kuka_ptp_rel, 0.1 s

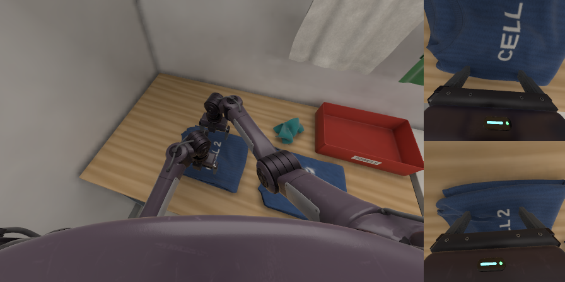R joints 42 -9 -20 41 -42 -81 -100, 584 -10 62, 0 0 -100, -30 -95 0, 110. L joints 0 -5 -18 95 -35 -98 36, 409 45 62, 0 0 -100, -30 -95 0, 110. Torso joints 865. Base. Head 0 58. Camera 125 0 741, 53 0 -85, 0 -100 0

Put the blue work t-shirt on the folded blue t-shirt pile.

R: PTP_REL {A1 -0.24, A2 0.12, A3 0.18, A4 0.44, A5 -0.27, A6 -0.15, A7 0.10}
L: PTP_REL {A1 0.03, A2 0.04, A3 -0.25, A4 0.02, A5 0.06, A6 -0.05, A7 0.19}
SET_base({forward -1.2, left -4.6, turn_left -0.01})
